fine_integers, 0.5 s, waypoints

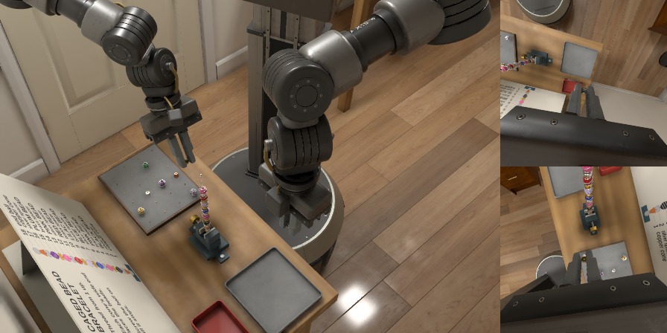R 472 0 154, 19 36 -92, 88 -47 0, 11. L 610 281 277, 0 -1 -100, 40 92 -1, 11. Base. Camera 1091 430 1045, -57 -26 -78, -41 91 0
47235,25,15352,-24686,-14842,-5175,1100,60953,28122,27713,6428,30744,-85,1050,0,0,0

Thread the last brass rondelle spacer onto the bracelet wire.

51552,4626,25468,-24692,-14855,-5186,754,60944,28110,27726,6429,30741,-84,40,-5,0,3
